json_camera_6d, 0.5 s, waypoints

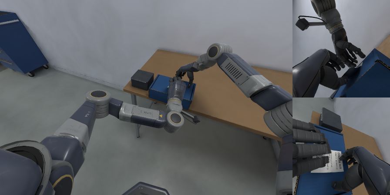R 213 -86 653, 2 72 69, -59 -55 59, 68, tips 15 7 124, 21 86 125, 2 95 126, -13 87 122, -27 89 109. L 158 -56 608, 3 -25 97, -32 91 25, 23, tips 15 -28 124, 21 -65 125, 4 -66 125, -13 -66 121, -28 -68 109. Base. Head 13 45. Camera 1308, 0 -70 -71
{"right": {"position": [0.213, -0.086, 0.653], "rotation": [-0.809, 0.419, -0.412, -0.587, -0.554, 0.590], "gripper": 0.068, "thumb": [0.015, 0.007, 0.124], "index": [0.021, 0.086, 0.125], "middle": [0.002, 0.095, 0.126], "ring": [-0.013, 0.087, 0.122], "little": [-0.027, 0.089, 0.109]}, "left": {"position": [0.158, -0.056, 0.608], "rotation": [0.946, 0.319, 0.058, -0.323, 0.913, 0.247], "gripper": 0.023, "thumb": [0.015, -0.028, 0.124], "index": [0.021, -0.065, 0.125], "middle": [0.004, -0.066, 0.125], "ring": [-0.013, -0.066, 0.121], "little": [-0.028, -0.068, 0.109]}, "base": [0.000, 0.000, 0.000], "head": [0.234, 0.792]}

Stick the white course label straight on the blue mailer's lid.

{"right": {"position": [0.203, -0.054, 0.645], "rotation": [-0.814, 0.418, -0.403, -0.580, -0.555, 0.596], "gripper": 0.065, "thumb": [0.015, 0.008, 0.124], "index": [0.021, 0.086, 0.125], "middle": [0.004, 0.087, 0.125], "ring": [-0.013, 0.087, 0.122], "little": [-0.027, 0.089, 0.109]}, "left": {"position": [0.158, -0.056, 0.606], "rotation": [0.946, 0.319, 0.059, -0.323, 0.913, 0.249], "gripper": 0.023, "thumb": [0.015, -0.028, 0.124], "index": [0.021, -0.065, 0.126], "middle": [0.004, -0.066, 0.125], "ring": [-0.013, -0.066, 0.121], "little": [-0.028, -0.069, 0.109]}, "base": [0.000, 0.000, 0.000], "head": [0.232, 0.792]}
